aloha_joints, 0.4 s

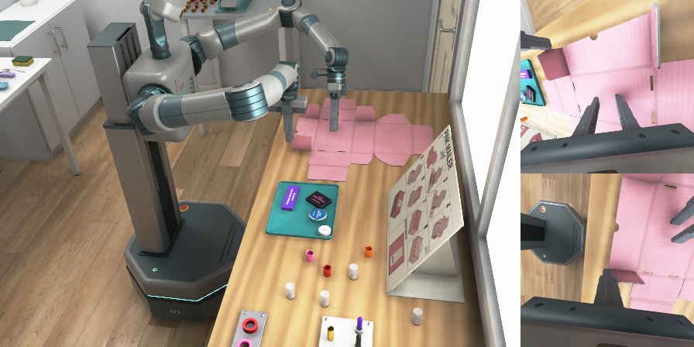R joints 112 24 -106 114 -73 76 -3, 503 -57 53, -1 0 -100, 100 -2 -1, 0. L joints 105 32 -111 92 120 -54 48, 652 65 25, 1 -46 -89, 2 89 -46, 38. Torso joints 547. Base. Camera 787 -1622 1104, -20 77 -60, 98 19 -8
[1.831, 0.557, -1.945, 1.611, 2.096, -0.946, 0.836, 0.30, 1.958, 0.412, -1.854, 1.995, -1.277, 1.325, -0.059, 0.00, 0.547, 0.000, 0.000, 0.000]

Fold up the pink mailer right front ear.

[1.806, 0.554, -1.946, 1.606, 2.102, -0.937, 0.826, 0.32, 1.954, 0.376, -1.830, 1.705, -1.131, 1.450, -0.309, 0.00, 0.544, 0.000, 0.000, 0.000]
